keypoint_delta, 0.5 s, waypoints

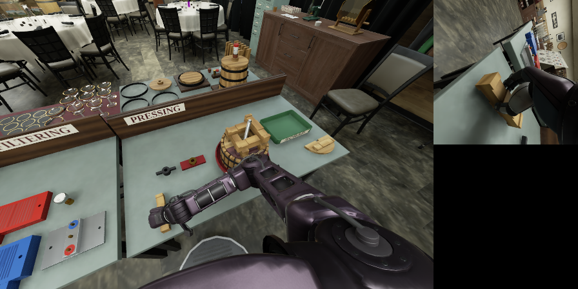R -215 637 133, -15 92 35, -92 0 -40, 27, tips 13 18 104, 20 58 105, 5 57 106, -8 35 47, -18 35 43. Base. Head -14 52. Camera 1444, 0 78 62, 100 0 0

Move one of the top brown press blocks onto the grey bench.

R500518499487500495514500507t500524493i499489497m500488496r500500500l500500499 B500500500
